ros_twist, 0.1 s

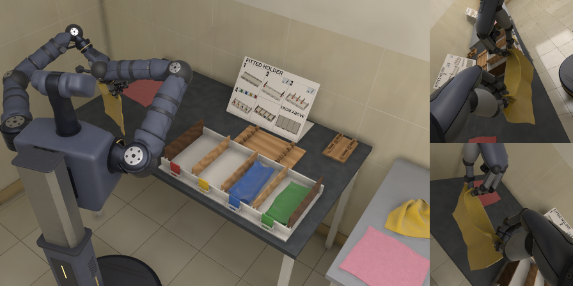R 463 52 317, 7 1 -100, 100 3 7, 1, tips 16 40 122, 23 56 124, 6 56 123, -10 43 56, -22 41 51. L 546 165 316, -1 -8 -100, 18 98 -8, 0, tips 17 -40 123, 23 -56 125, 6 -53 123, -10 -43 56, -22 -42 51. Base. Camera -836 -724 1336, 73 19 -66, 28 -96 2

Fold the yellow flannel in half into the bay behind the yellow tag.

right_twist: {linear: {x: -0.031, y: 0.054, z: 0.036}, angular: {x: 0.00, y: 0.01, z: -0.11}}
right_gripper: {position: 0.000}
right_thumb: {thumb_x: 0.000, thumb_y: 0.000, thumb_z: 0.000}
right_index: {index_x: 0.000, index_y: 0.000, index_z: 0.000}
right_middle: {middle_x: 0.000, middle_y: 0.000, middle_z: 0.000}
right_ring: {ring_x: 0.000, ring_y: 0.000, ring_z: 0.000}
right_little: {little_x: 0.000, little_y: 0.000, little_z: 0.000}
left_twist: {linear: {x: -0.015, y: 0.047, z: 0.038}, angular: {x: 0.03, y: 0.00, z: -0.16}}
left_gripper: {position: 0.000}
left_thumb: {thumb_x: 0.000, thumb_y: 0.000, thumb_z: 0.000}
left_index: {index_x: 0.000, index_y: 0.000, index_z: 0.000}
left_middle: {middle_x: 0.000, middle_y: 0.000, middle_z: 0.000}
left_ring: {ring_x: 0.000, ring_y: 0.000, ring_z: 0.000}
left_little: {little_x: 0.000, little_y: 0.000, little_z: 0.000}
cmd_vel: {linear: {x: 0.000, y: 0.000}, angular: {z: 0.00}}
